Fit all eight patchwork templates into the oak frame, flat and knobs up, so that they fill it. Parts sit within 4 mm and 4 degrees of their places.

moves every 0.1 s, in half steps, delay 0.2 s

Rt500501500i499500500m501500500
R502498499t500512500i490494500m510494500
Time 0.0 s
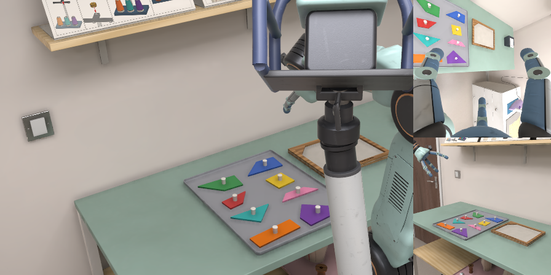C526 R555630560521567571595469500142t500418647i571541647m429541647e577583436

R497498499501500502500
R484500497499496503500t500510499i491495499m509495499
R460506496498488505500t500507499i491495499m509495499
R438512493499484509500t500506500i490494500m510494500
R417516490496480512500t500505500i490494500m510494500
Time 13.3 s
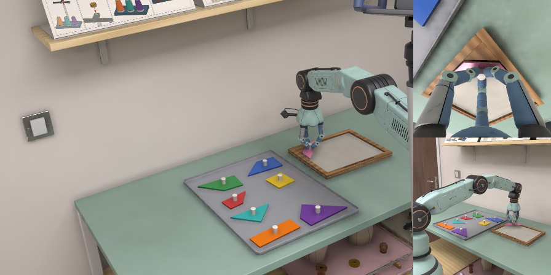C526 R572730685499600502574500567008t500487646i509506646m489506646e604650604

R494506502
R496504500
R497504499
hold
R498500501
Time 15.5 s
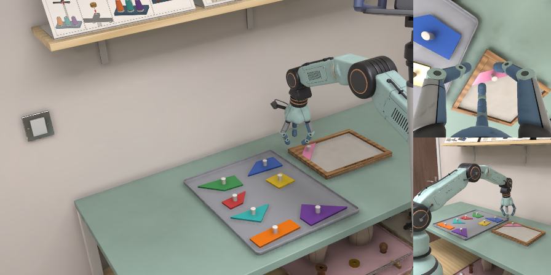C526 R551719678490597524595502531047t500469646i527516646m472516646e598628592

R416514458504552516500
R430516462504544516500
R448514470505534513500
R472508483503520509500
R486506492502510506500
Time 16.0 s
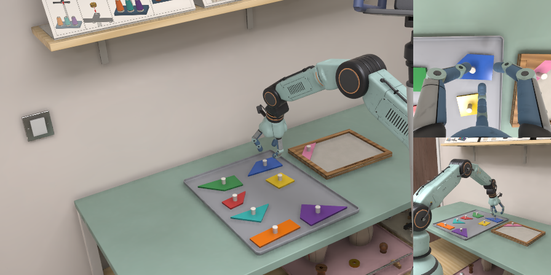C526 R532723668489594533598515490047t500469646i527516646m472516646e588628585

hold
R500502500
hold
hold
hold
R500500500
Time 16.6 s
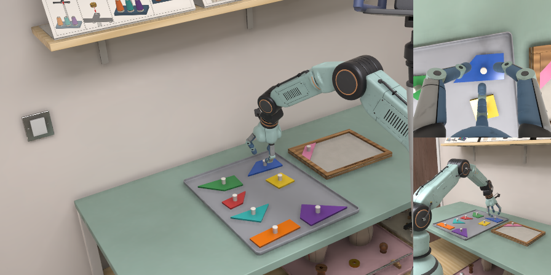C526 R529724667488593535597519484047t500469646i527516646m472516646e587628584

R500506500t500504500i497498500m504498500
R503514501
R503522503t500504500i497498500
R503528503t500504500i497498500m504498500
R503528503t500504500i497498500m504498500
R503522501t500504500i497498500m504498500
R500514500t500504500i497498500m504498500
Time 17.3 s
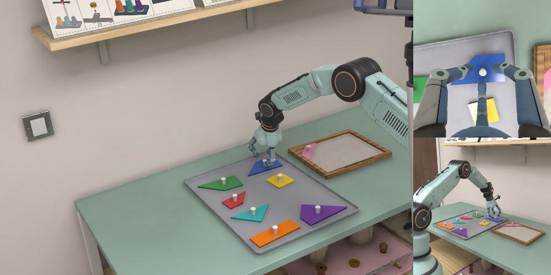C526 R530730667488593535597519484035t500475646i523513646m478513646e586631586

R500510500t500504500i496498500m504498500
Rt500504500i496498500m504498500
Rt500504500i496498500m504498500
Rt500504500i496498500m504498500
Rt500504500i496498500m504497500
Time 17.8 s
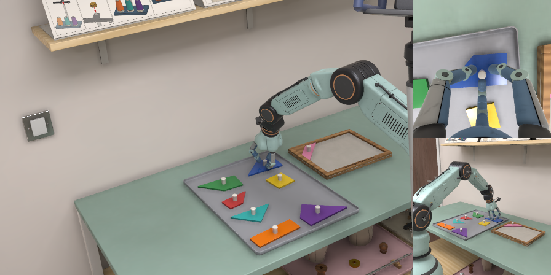C526 R530732667488593535597519484024t500481646i518511646m483510646e586632586

Rt500504500i496498500m504497500
Rt500504500i496497500m504497500
Rt500499500i496497500m500499500
Rt500501500i500499500m501499500
Rt500506497i493496496m508495496
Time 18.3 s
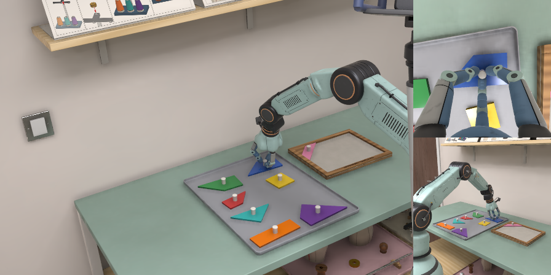C526 R530732667488593535597519484013t500486647i513508647m487508647e586632586

Rt500511495i489494493m513493492
Rt500511495i488493493m514492492
R500492500
R500480500m512492493
R502460499500498500500t500510495
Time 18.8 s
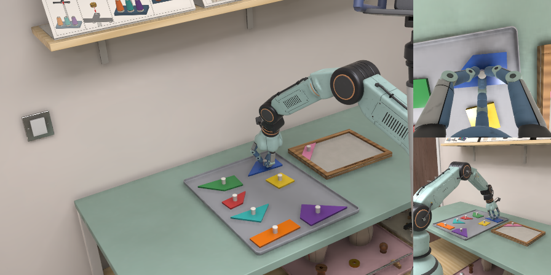C526 R530732667488593535597519484010t500487646i512507646m489507646e586632586

R504440500500496500500
R518430502500492500500t500511495i488493493m513491492
R536428504500484500500t500512494i486492492m515490491
R554438508497476499500t500514493i484491490m517489489
R574454509497468499500t500514492i483490489
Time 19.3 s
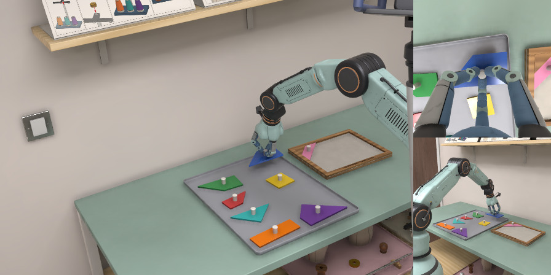C526 R534716668485593535598519491010t500487646i511507646m489507646e592622583

R586472509497460499500
R592490506496458500500i484490490
R594506506495456498500
R595518503497454497500
R591528498499456496500
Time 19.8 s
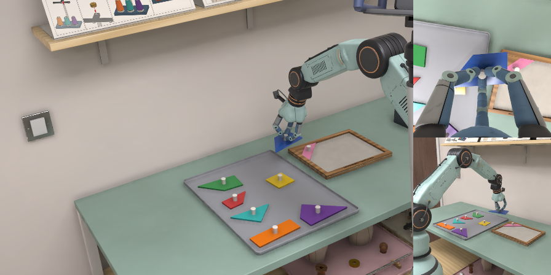C526 R557710669476594525595518525010t500487646i511507646m489507646e606612584

R586534496499458498500
R573536494497464499500
R557536494497470497500
R539530496499480498500t500511494i487491491m515490490
R521522499499490498500t500509496i490492494m512491493
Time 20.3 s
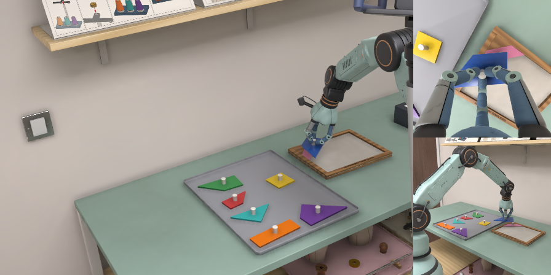C526 R577718668471595514582517554009t500487646i511507646m489507646e616613588

R508512499499496498500
R502506499t500510495
Ri489493494
hold
hold
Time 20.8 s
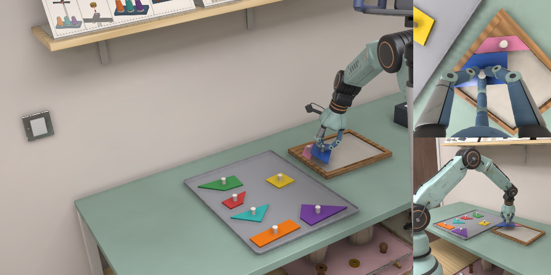C526 R581722667471595512578516560010t500487646i511507646m489506646e617614590

R499506498
R499512498502502499500
R499516498
R501518497
R502518499
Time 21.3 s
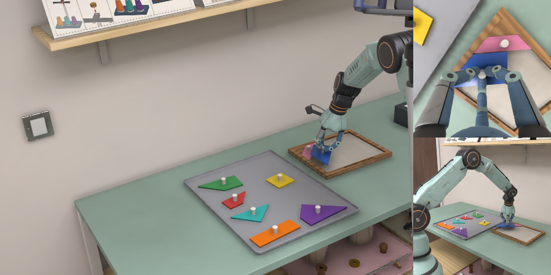C526 R581724667471595513579516560010t500487646i511507646m489506646e616615590

R500516500
R500514500
R499512498
R499510498
R497508497
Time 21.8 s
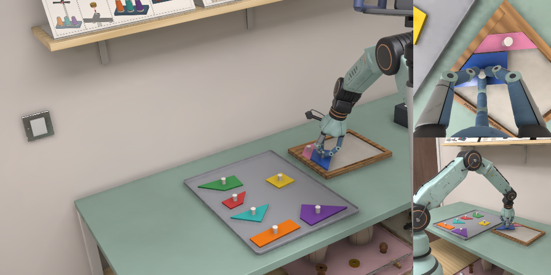C526 R581729667471595513579516560010t500487646i511507646m489506646e616617591

R497506497
R497504497
hold
hold
Rt500508496i491494495m510493494
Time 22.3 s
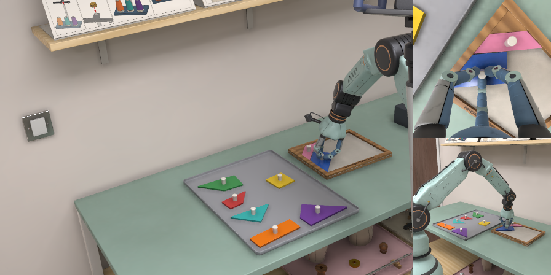C526 R581730666471595513579516560010t500487646i512507646m489507646e616617592

R499500498t500503499i497498499m503497499
R499498498t500499500i501500500m499500500
R500496500t500497500i503501500m497501500
R500490500t500495499i504502499m496502499
R500484500t500483500i515508500m484509499
R496476495500498500500i513508501m486508500
R493468488499492498500m490506500
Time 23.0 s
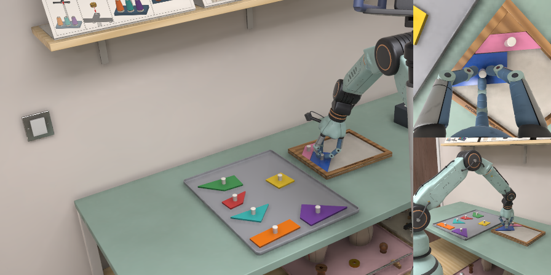C526 R580728666471595513579516560025t500479646i518510646m482510646e616616591

R484464470501480497500t500497500
R472468448502468495500
R461472423506452493500
R456482403511440490500
R456490393513432489500
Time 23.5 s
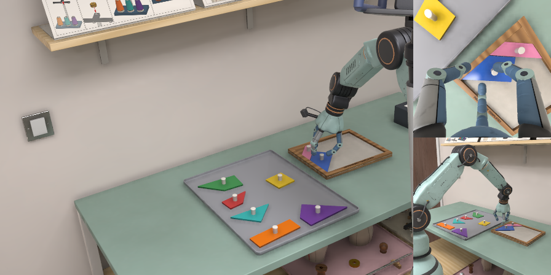C526 R575720655472596508562511577047t500468646i527516647m472516646e614608583

R459496385513428489500
R468502384507426491500
R473504386499424492500
R481508390488424496500
R486512392478424499500
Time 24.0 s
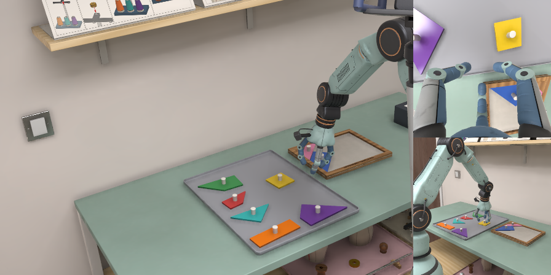C526 R564719623478598500499500600047t500468646i527516647m472516646e610598568

R492514398473426502500
R496518403472430504500
R501518421478444504500
R502516442485458506500
R502512465491474503500
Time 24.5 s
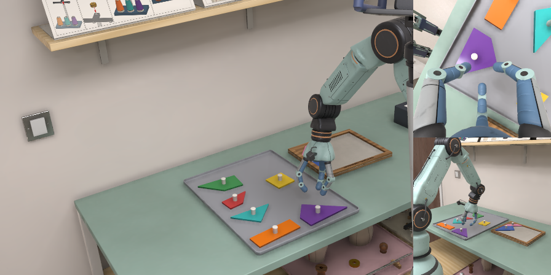C526 R563723596487594469439517577047t500468646i527516647m472516646e606599568

R503510484496488501500
hold
hold
R500500500
hold
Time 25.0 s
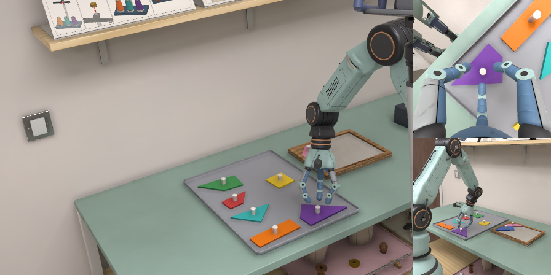C526 R563725591489593464429518568047t500468646i527516647m472516646e604600568

Rt500504500i495497499m504498500
R498508501500502500500
R498518501t500504500i496497500m504498500
R498522501499502498500t500504500i496498500m504498500
R498524501t500504500i497498500m504498500
R500522500t500504500i496497500m504498500
R500518500t500504500i496498500m504497500
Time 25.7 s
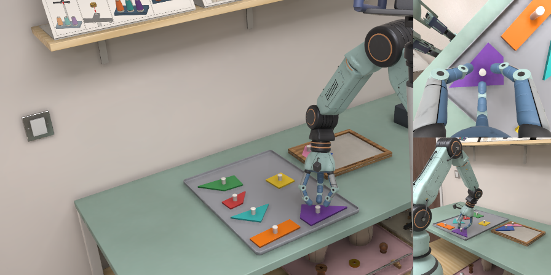C526 R563729591490593464430519569033t500475646i521512646m478513646e602603571

R500510500t500504500i496498500m504497500
R500506500t500504500i496498500m504497500
Rt500504500i496498500m504498500
Rt500504500i496497500m504498500
Rt500504500i496497500m504498500
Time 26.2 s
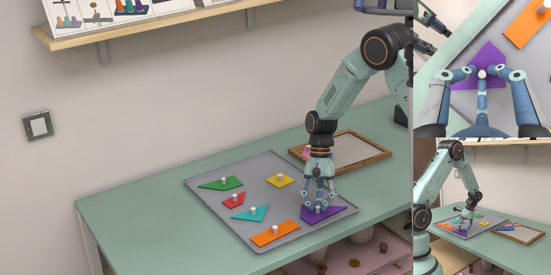C526 R563732591490593464430519569020t500481646i515509647m484509646e601604572

Rt500504500i496497500m504498500
Rt500504500i496498500m504497500
Rt500502499i497498498m503498498
Rt500507496i489494494m510494494
Rt500513493i483490489m516491489
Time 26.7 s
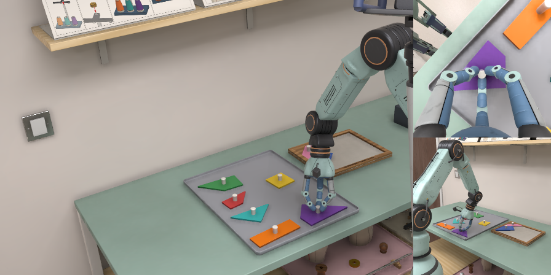C526 R563732591490593464430519569012t500485647i512507647m487507647e601604572

R500498500t500514492i481490487m518490488
R500490500i482490488m517490489
R500480500t500513493i483490489
R501466502500502500500
R500456506500506500500
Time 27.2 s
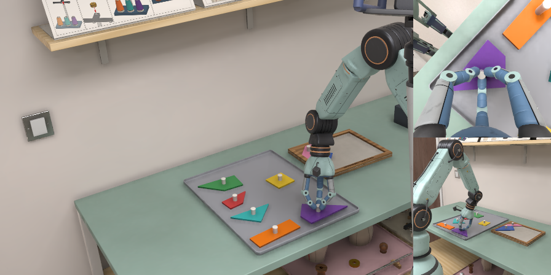C526 R563730591490593464430519569009t500487645i510506646m488506646e602603571

R498452518500516500500
R497452531500528500500
R498462546500542500500
R499474556500550500500
R500486564500558500500
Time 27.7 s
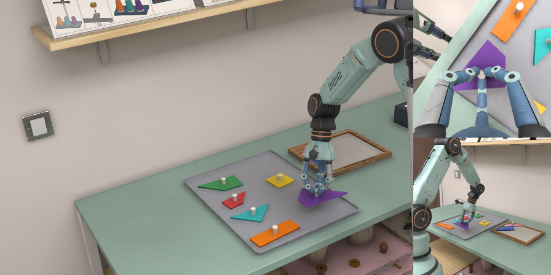C526 R562718598483593467446519582009t500487645i510506646m488506646e608598567

R502496568502560499500
R505500571502562499500
R507500570500560500500
R509500569500560500500
R511500569501560497500
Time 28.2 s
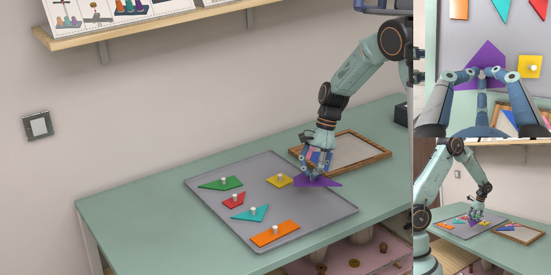C526 R563716617468593482499519598009t500487645i510506646m488506646e612599571

R515498569501560497500i484489489
R515498569502560499500
R518500570502562499500
R520500571501562497500
R524500570499560498500
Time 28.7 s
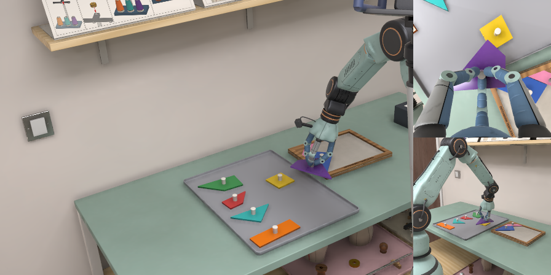C526 R567716636465594502553518583009t500487645i510506646m488506646e614601574

R526500569500560500500
R529500572502562499500
R532498574501562497500
R533498571499562498500
R536500570499562498500
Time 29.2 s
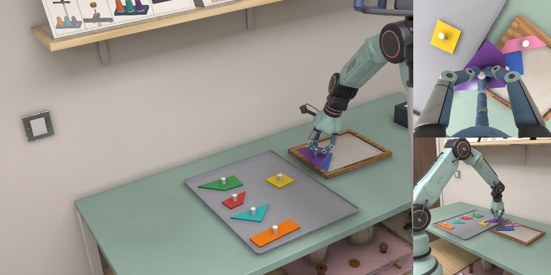C526 R574716657472594520590518540009t500487645i511506646m488506646e615604579

R539500571501562497500
R542500572502562499500
R544500571500562500500
R547502570499562498500
R551506569499562498500
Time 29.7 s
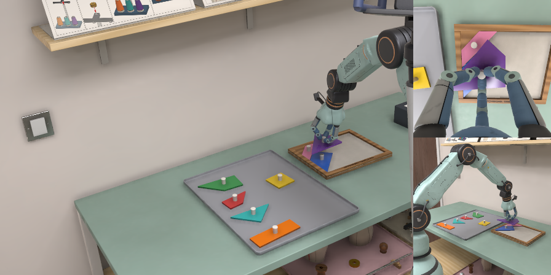C526 R586716676488594531597518484009t500487645i511506646m488506646e615611586

R553510568500562500500
R551512564500560500500
R550514560500556500500
R544516550502546499500
R533516537502534499500
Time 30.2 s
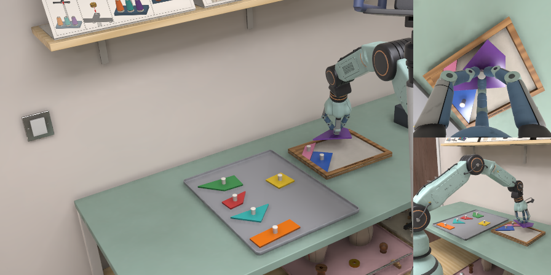C526 R602719696507595531571517432009t500487645i511506646m488506646e616625597

R518510521500520500500
R510506509500510500500
R503502503
hold
R500500500
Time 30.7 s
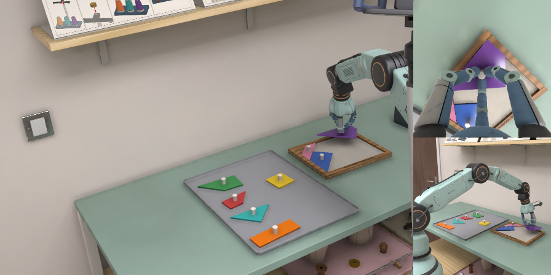C526 R606722700512595530561517423009t500487645i511506646m488506646e617632601

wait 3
R499506503499502498500
R499514503499502496500
R499520503
R499522503499500498500
R498522501
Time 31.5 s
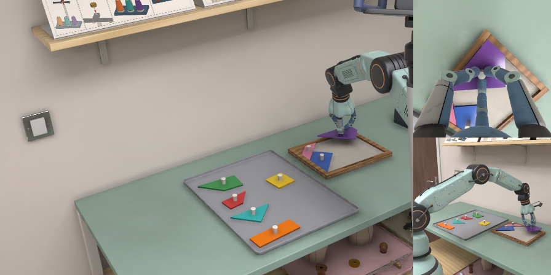C526 R605724700513595529561515422009t500487645i511506646m488506646e616635603

R498518501
R500514500
R500510500
R501508502
R501508504
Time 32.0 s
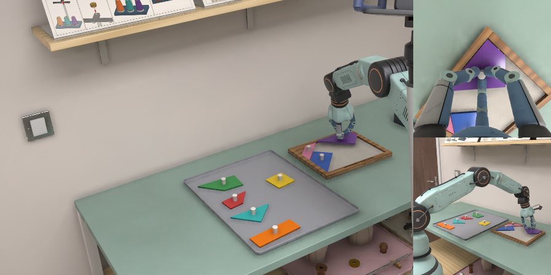C526 R605729701514595529561515422009t500487645i511506646m488506646e615637604

R501506504
hold
R501502502
hold
hold
